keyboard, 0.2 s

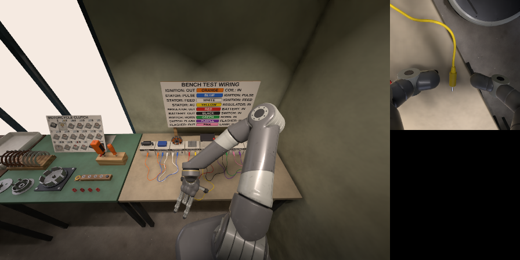R -24 874 354, -1 100 -3, -48 -3 -88, 39, tips 0 -32 158, 30 123 159, 0 30 160, -30 123 158. Base. Camera 906, 0 68 73, 100 0 0

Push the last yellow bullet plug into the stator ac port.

> f13 x9 middle 0 -1 0
